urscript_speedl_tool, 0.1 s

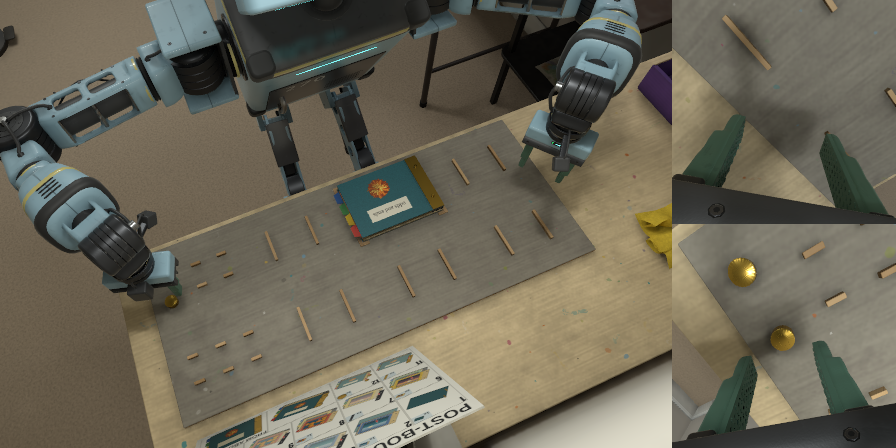R -364 879 312, 0 100 0, 99 0 11, 48. L 367 845 543, 0 100 0, -86 0 52, 64. Base. Camera 954, -4 89 45, 100 4 0

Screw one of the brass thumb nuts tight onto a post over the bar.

speedl(in_tool([-0.002, -0.002, 0.043, 0.00, 0.00, 0.00]), a=5) # right
rq_move(172) # right
speedl(in_tool([0.000, 0.000, 0.000, 0.00, 0.00, 0.00]), a=5) # left
rq_move(107) # left
set_base([0.000, 0.000, 0.00])
